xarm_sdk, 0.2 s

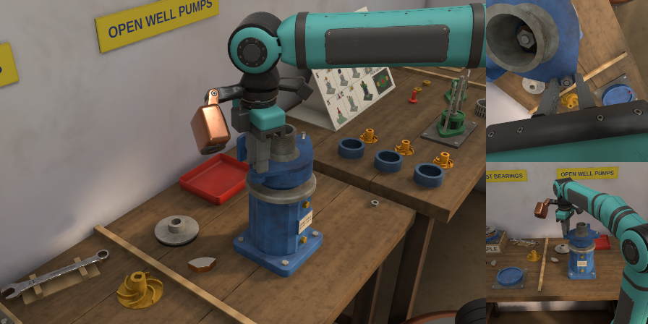R 553 24 997, 0 0 -100, -70 72 0, 26. Camera 348 779 1480, 25 -81 -53, -96 -29 -1
arm.set_servo_cartesian([553.1, 23.7, 996.5, -179.9, -0.2, -135.7])
arm.set_gripper_position(201)

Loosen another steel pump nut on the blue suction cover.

arm.set_servo_cartesian([552.9, 23.9, 997.0, -179.8, 0.2, -170.3])
